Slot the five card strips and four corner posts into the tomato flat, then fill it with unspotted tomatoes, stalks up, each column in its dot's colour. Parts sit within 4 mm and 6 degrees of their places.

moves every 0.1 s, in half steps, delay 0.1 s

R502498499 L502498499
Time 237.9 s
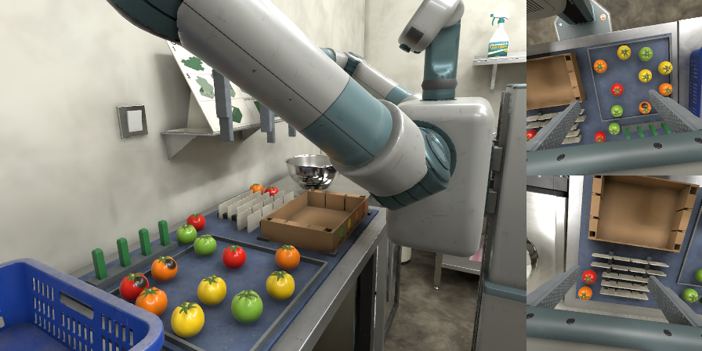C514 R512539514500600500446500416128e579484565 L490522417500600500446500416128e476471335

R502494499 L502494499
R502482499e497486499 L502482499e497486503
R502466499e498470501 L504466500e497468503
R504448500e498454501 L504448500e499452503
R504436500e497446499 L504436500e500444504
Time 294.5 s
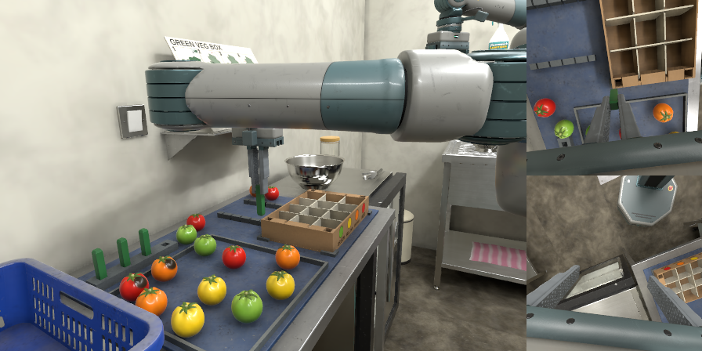C514 R636510508500600500411500455128e718464503 L496566461499600500585501447015e468500381

L520500504
hold
hold
hold
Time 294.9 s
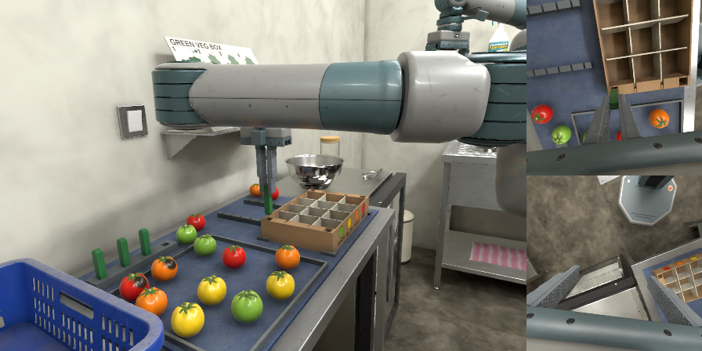C514 R636509507500600500411500455128e718464503 L498567462500600500585500447015e468500382

hold
hold
L501510497
L500524496
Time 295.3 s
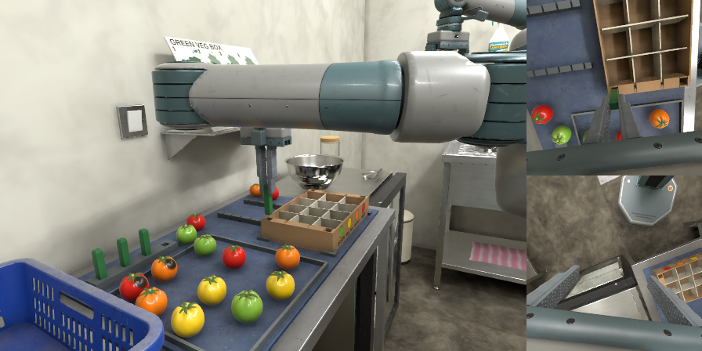C514 R636510507500600500411500455128e718464503 L498567462500600500585500447015e468500382

L500538496
L499546498
L501554497
L502562499
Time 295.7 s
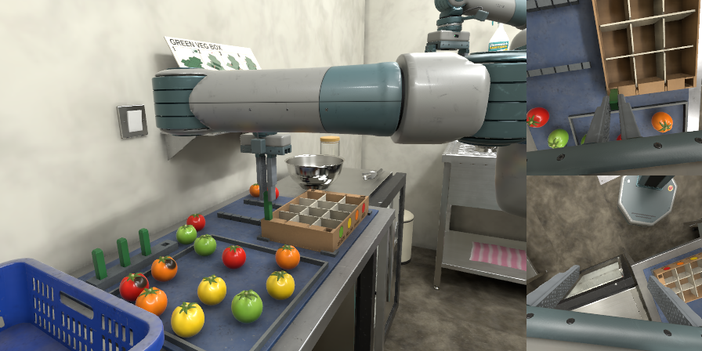C514 R636509507500600500411500455128e718464503 L498573462499600500585500447015e468503382

L502564499
L500558500
L500546500
L502534499
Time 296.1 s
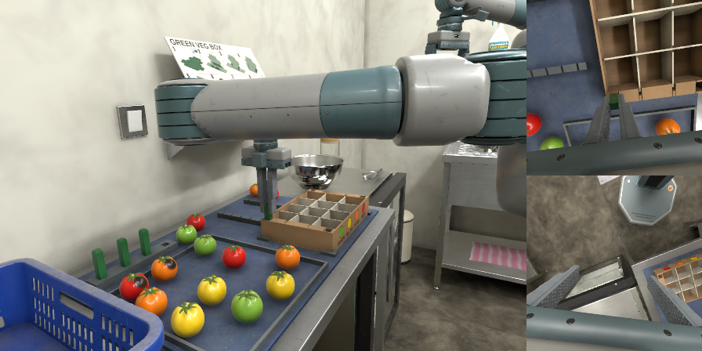C514 R636510507500600500411500455128e718464503 L498582462500600499585500447015e468508383

L502522499
hold
hold
hold
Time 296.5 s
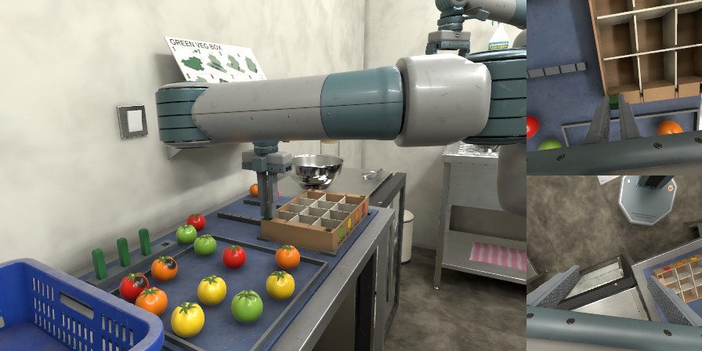C514 R636510507500600500411500455128e718464503 L498583462499600500585501447015e468508383

L500508500
L500502500499500498521
L500500500
hold
L503494497
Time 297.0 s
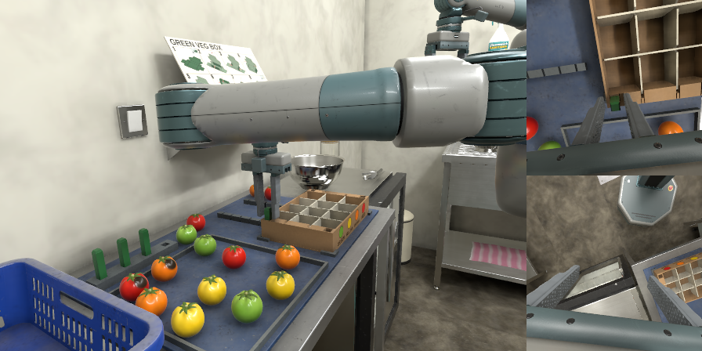C514 R635510508500600500411500455128e718464503 L498584462500600499584499447036e468509383

L504490494
L503478497
L499462498
L490458492
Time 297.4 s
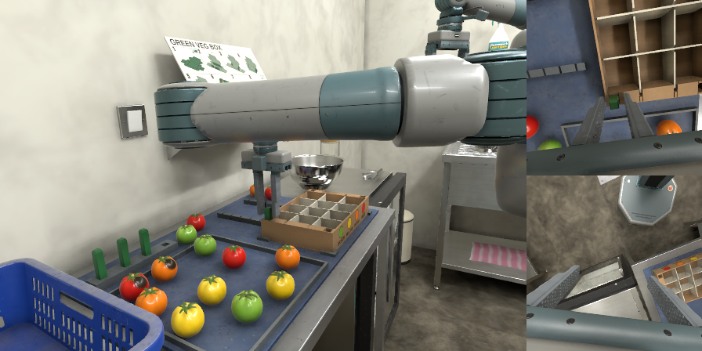C514 R636509507500600500411500455128e718464503 L498581462500600499584500447036e468507383

L478462479
L453472455e490486449
L428480434e487488422
L408486417e486492401
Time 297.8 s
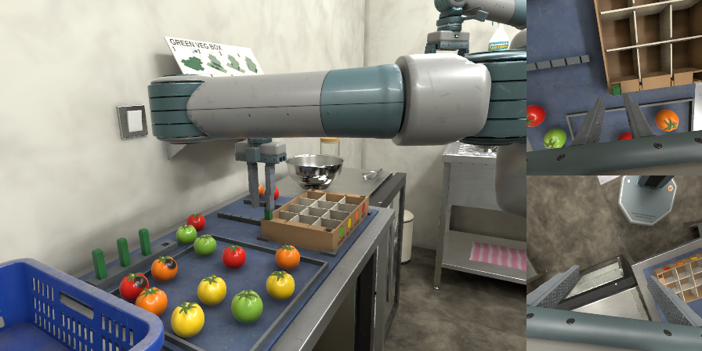C514 R636510507500600500411500455128e718463503 L491576456500600499585500447036e467505375

L398490410e490496395
L395494407
L395496407
L391496413
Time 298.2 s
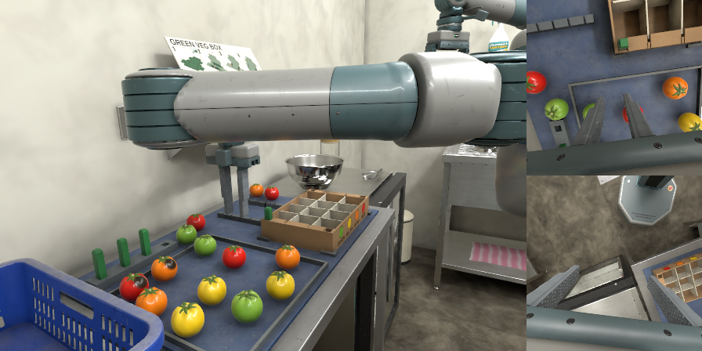C514 R636509507500600500411500455128e718464503 L474575441500600500585499447036e465504356

L387496419501500502500
L379496436
L371496453
L367496479
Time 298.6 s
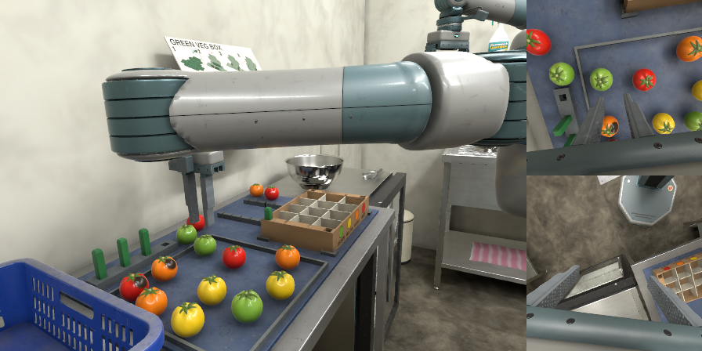C514 R636509507500600500411500455128e718464503 L453574429500600500584500446036e466505345

L366498499e497496541
L370498523e496494570
L379496539e495494592
L405496543e497500591
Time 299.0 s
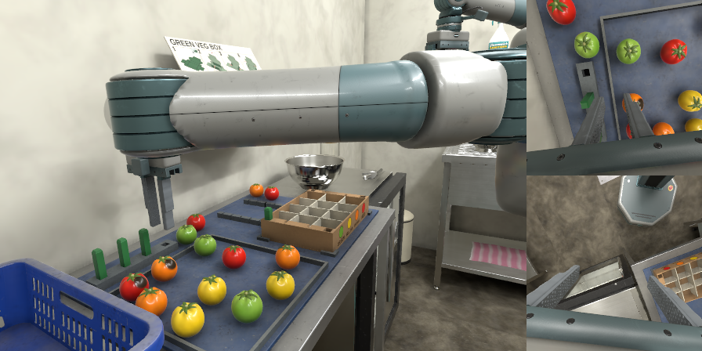C514 R635510507500600500411500455128e718464503 L430575431501600500584499447036e465505353

L432494539e502498578
L465496525
L486496513
hold
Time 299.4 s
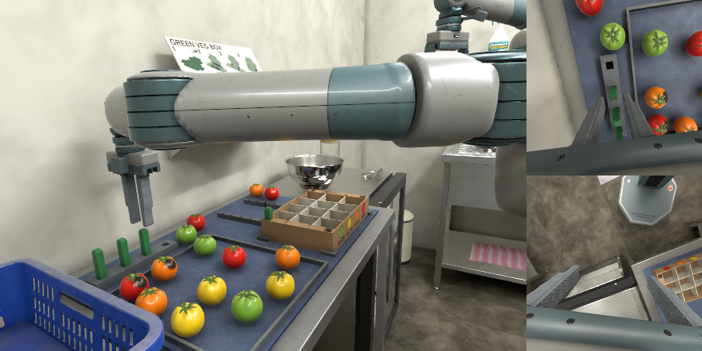C514 R635510507500600500411500455128e718464503 L421574436500600500585499447036e466505363

hold
hold
hold
hold
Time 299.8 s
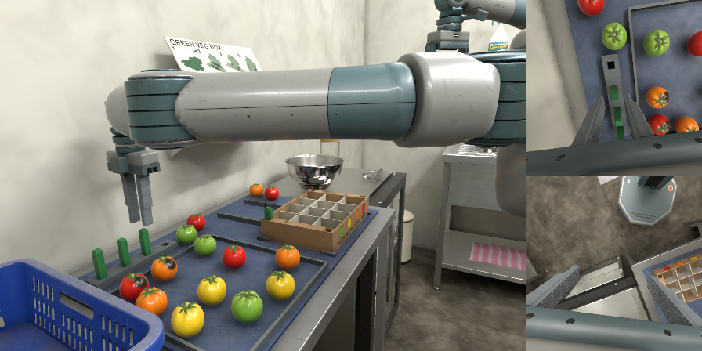C514 R635509507500600500411500455128e718464503 L421574436500600500585500447036e466504363

L504510498500502500500
L504524498
L504540498502502499500
L504544500
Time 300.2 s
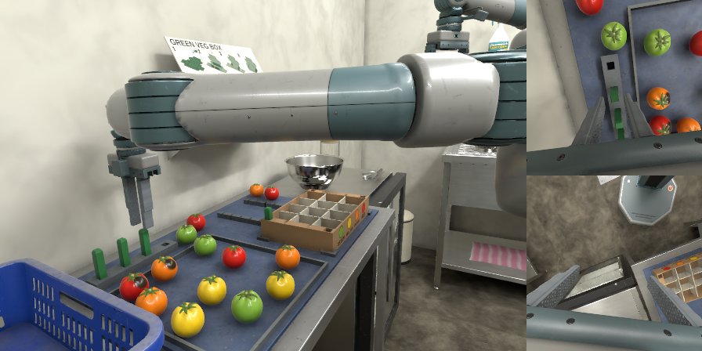C514 R636509507500600500411500455128e718464503 L421578436500600500584500446036e466506363

L503538501
L504528498
L502516499
L504506498
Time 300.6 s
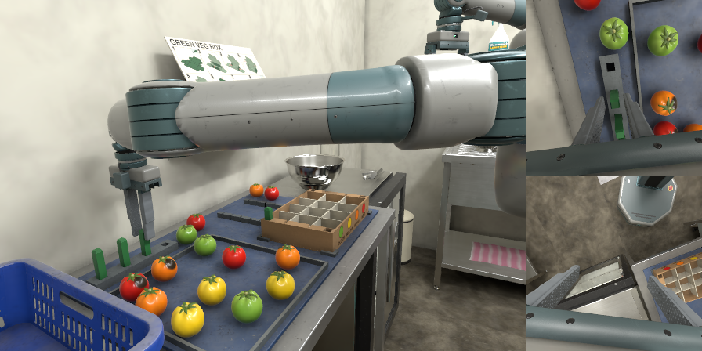C514 R635510507500600500411500455128e718464503 L421584436500600501584500446036e466508363

hold
hold
L504496498500500500464
hold
hold
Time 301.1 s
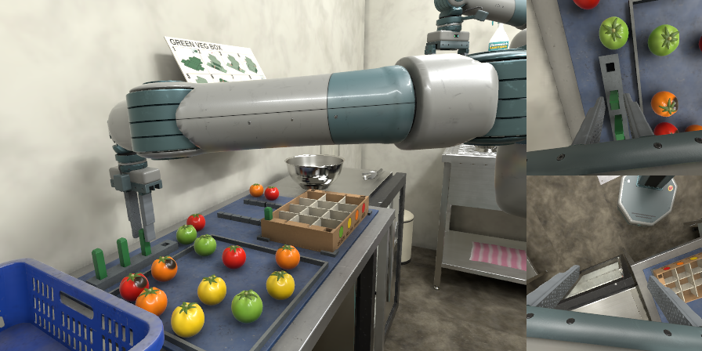C514 R635509507500600500411500455128e718464503 L421584436500600500584500446018e466508363

hold
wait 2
L502474499
L504450500
L514426502
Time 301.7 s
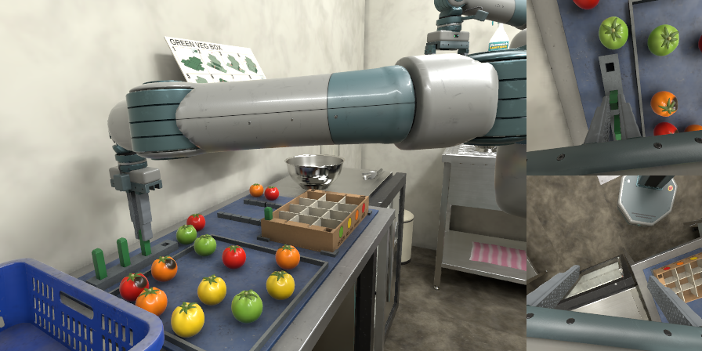C514 R635510507500600500411500455128e718464503 L421583436500600501584500446015e466507363

L533418505502500499500
L567422512504500498500
L600434518505500496500
L624452523506498495500
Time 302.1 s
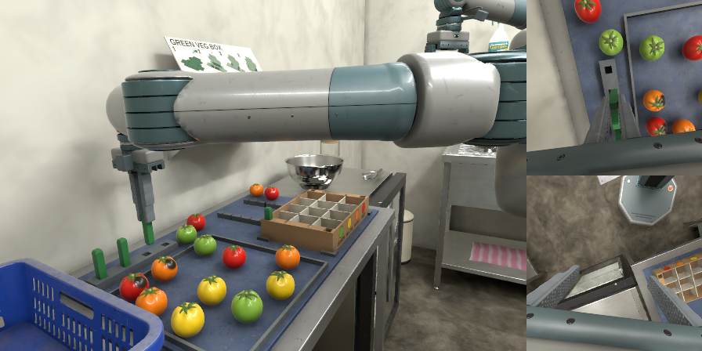C514 R635510507500600500411500455128e718464503 L428570438500600502584501446015e465503359

L638466528506498493500e501488482
L642478533507498492500
L644486536
L641490544506498495500
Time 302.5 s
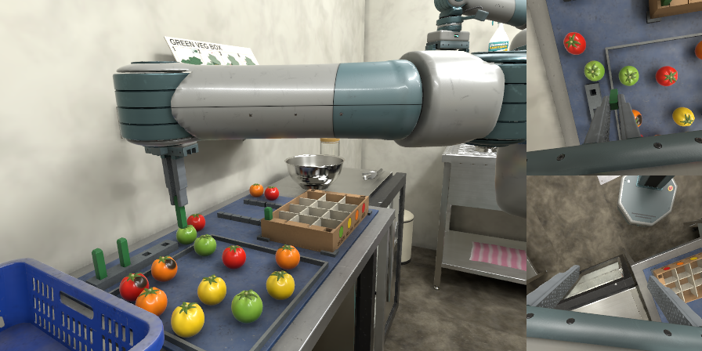C514 R636509507500600500411500455128e718464503 L450565443503600506585501447015e465502355

L639492549506498495500
L635494560506498495500
L630496569e503492569
L623496578503500497500
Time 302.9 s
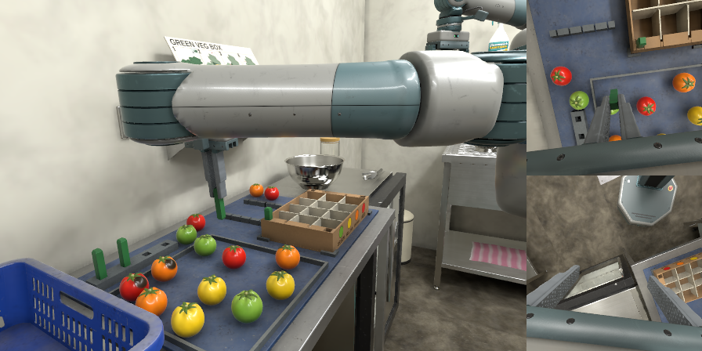C514 R636510507500600500411500455128e718464503 L473564451505599509585501448015e466502362

L614498587
L604498595
L599500602500500500500
L593500605498500501500
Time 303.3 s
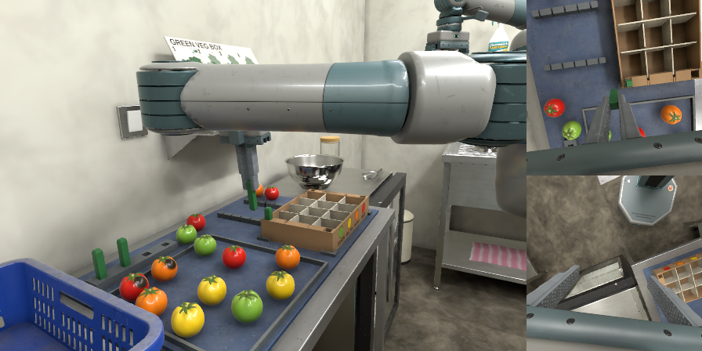C514 R636510507500600500411500455128e718464503 L491564466506599510585500448015e468501380

L592500608496502502500e543488639
L590500607496502502500
L590500607497500503500
L590500607495500504500
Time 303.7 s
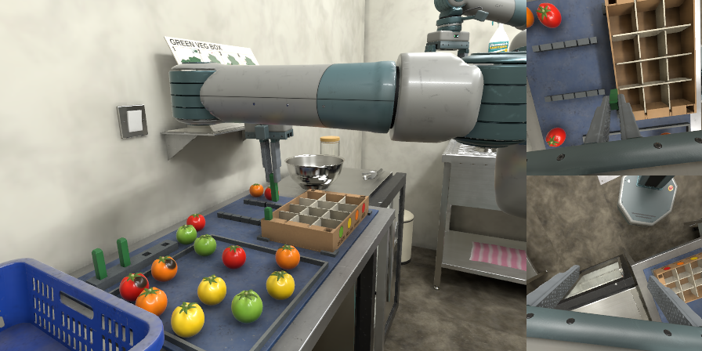C514 R636510507500600500411500455128e718464503 L507564485505600507585499447015e476499403

L590504607495500504500
L590504607495502504500
L588506607497502503500
L586504604497502503500
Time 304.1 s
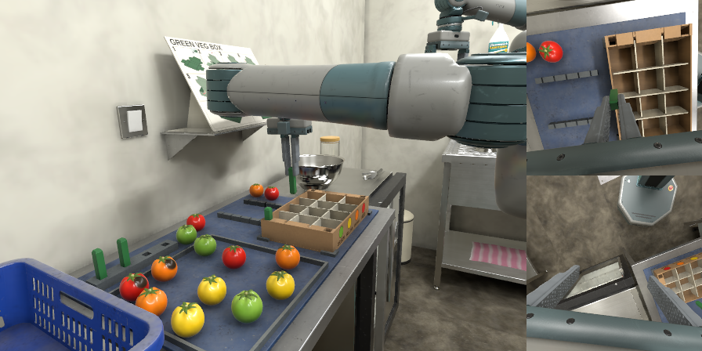C514 R636510507500600500411500455128e718464503 L522565504503600503585499447015e489498425

L581506597497500503500
L567504580497500503500
L550504558
L527500532
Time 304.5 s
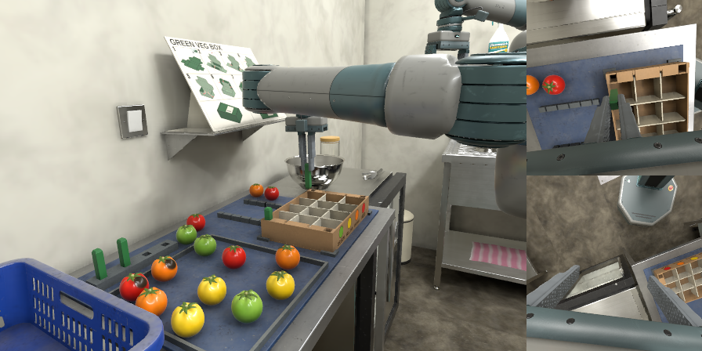C514 R636510508500600500411500455128e718464503 L535566520501600500584499446015e505499441

L512500512501500502500
L500498500
hold
hold
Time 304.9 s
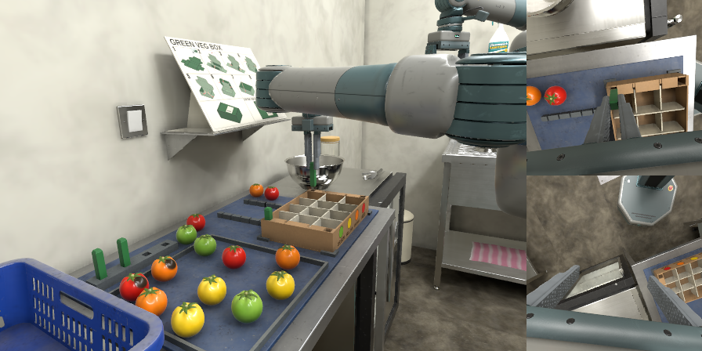C514 R636510507500600500411500455128e718464503 L538566523500600500584500446015e507499442

hold
hold
L498498496
L498498495
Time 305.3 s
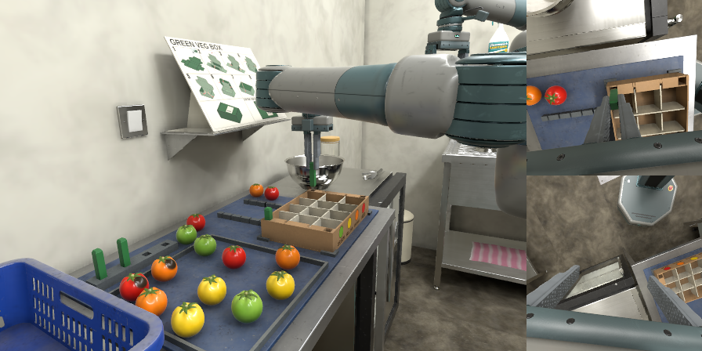C514 R636510507500600500411500455128e718464503 L538566523500600500584500446015e507499443

hold
hold
L498498496
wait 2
L498510496
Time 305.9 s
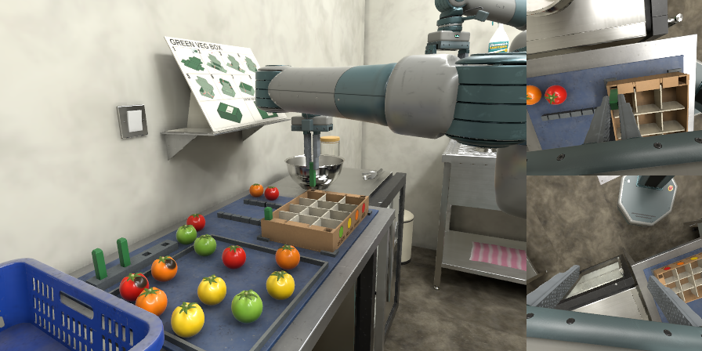C514 R636510507500600500411500455128e718464503 L537566523500600500584500446015e507499442

L497524497
L497538497
L497544499
L499554498502500499500
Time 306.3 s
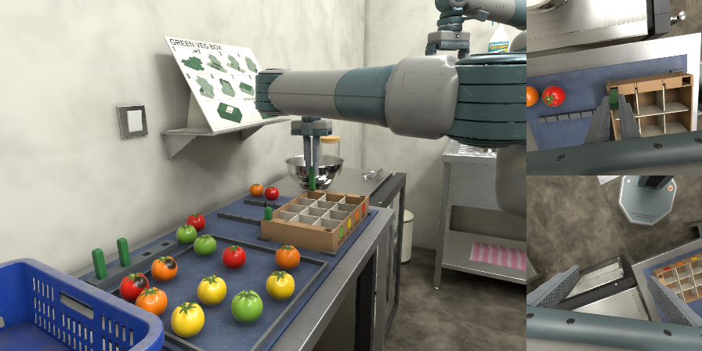C514 R636510507500600500411500455128e718464503 L537571523500600500584500446015e507502442

L498564496
L498568496
L498560496
L498546496
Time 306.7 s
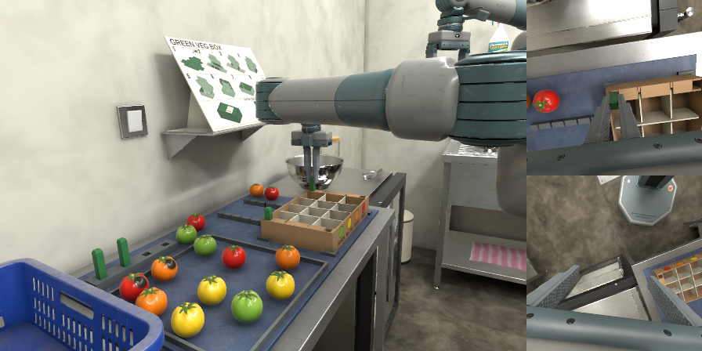C514 R636510507500600500411500455128e718464503 L537581523501600501584500446015e507507442

L498536496
L498524496
hold
hold
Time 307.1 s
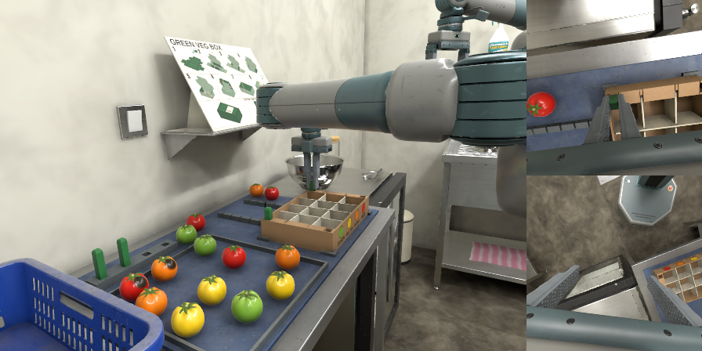C514 R636509507500600500411500455128e718464503 L537583523500600501584500446015e507509443

hold
L498508496
L498502496500500500521
L498500496
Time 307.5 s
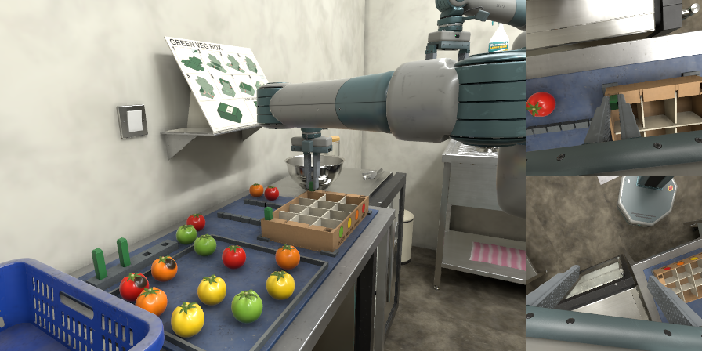C514 R636510507500600500411500455128e718464503 L537584523500600501584500446029e507509443

hold
hold
L502490495
L500476496
